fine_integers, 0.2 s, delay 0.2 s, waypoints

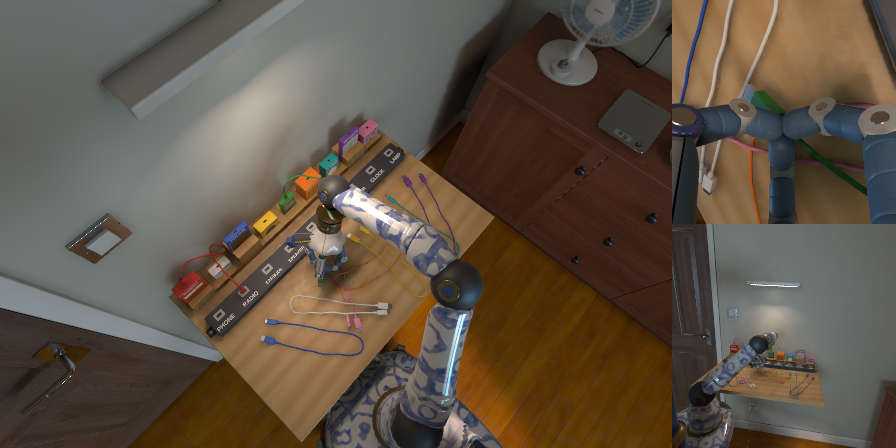R 456 -118 46, -24 44 -86, 43 -75 -50, 2, tips 0 -9 130, 7 3 131, -10 4 131. Base. Camera 236 71 1052, 26 -29 -92, -73 -68 0
45577,-11767,4591,-25386,-6714,1704,222,0,-904,13027,712,314,13136,-979,382,13114,0,0,0

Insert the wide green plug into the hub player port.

45592,-11775,4836,-25335,-6587,1713,0,0,-492,12816,-147,-95,12537,-39,15,12565,19,101,0
